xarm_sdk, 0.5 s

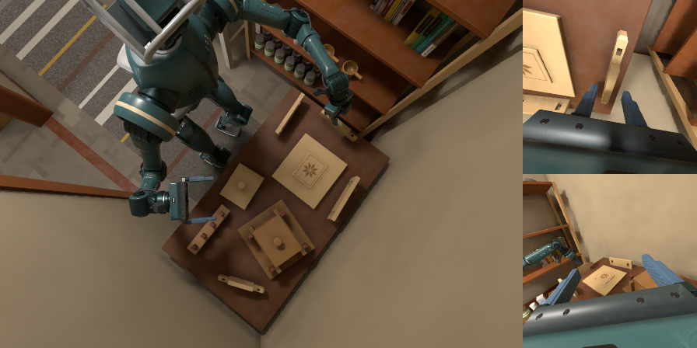R 325 -342 322, 86 51 -7, 51 -86 2, 110. L 600 160 101, 36 -10 -93, 27 96 0, 44. Base. Camera 474 -306 1152, -5 12 -99, 90 44 0
right.set_servo_cartesian([325.5, -342.3, 322.1, 162.5, -85.8, 48.3])
right.set_gripper_position(850)
left.set_servo_cartesian([599.6, 159.5, 100.7, -180.0, 22.3, 164.6])
left.set_gripper_position(338)
base.move(0.0, 0.0, 0.0)

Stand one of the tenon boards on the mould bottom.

right.set_servo_cartesian([325.7, -342.3, 322.1, 162.6, -85.8, 48.1])
left.set_servo_cartesian([616.9, 153.8, 52.9, -179.5, 22.5, 164.5])
